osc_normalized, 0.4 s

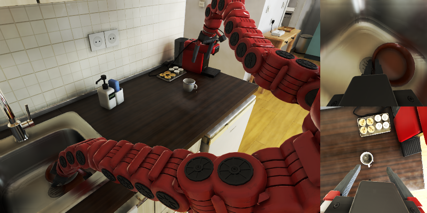R 712 -382 1093, 24 -6 -97, -24 -97 0, 80. L 782 422 779, 50 31 -81, 66 -74 13, 8. Camera 179 453 1459, 58 -58 -57, -71 -71 1

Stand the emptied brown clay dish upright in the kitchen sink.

[0.002, 0.002, -0.001, 0.000, 0.000, 0.000, -1.00, 0.003, 0.002, -0.003, 0.000, 0.000, 0.000, 1.00]
